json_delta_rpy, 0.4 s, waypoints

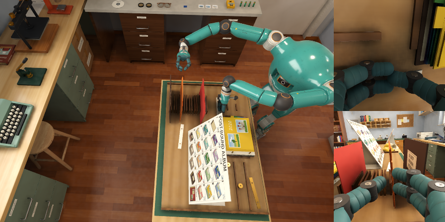R 688 -368 942, 50 87 0, 87 -50 1, 7, tips 0 -13 145, 12 12 147, -12 12 147. L 582 -27 816, 18 29 -94, 48 81 34, 0, tips 0 7 129, 12 -3 130, -12 -2 129. Base. Camera 1189 388 2002, -21 -43 -88, -89 45 0

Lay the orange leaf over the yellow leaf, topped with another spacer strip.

{"right": {"position": {"x": 0.3, "y": 0.1, "z": -0.1}, "thumb": {"thumb_x": 0.0, "thumb_y": 0.0, "thumb_z": 0.4}, "index": {"index_x": 0.0, "index_y": 0.3, "index_z": 0.1}, "middle": {"middle_x": 0.0, "middle_y": -0.1, "middle_z": 0.3}}, "left": {"position": {"x": -2.1, "y": 1.0, "z": 12.4}, "rotation": {"roll": 0.4, "pitch": 0.3, "yaw": -0.1}, "thumb": {"thumb_x": 0.0, "thumb_y": -1.5, "thumb_z": -1.4}, "index": {"index_x": 0.0, "index_y": 1.0, "index_z": -0.9}, "middle": {"middle_x": 0.0, "middle_y": -1.0, "middle_z": 0.7}}}
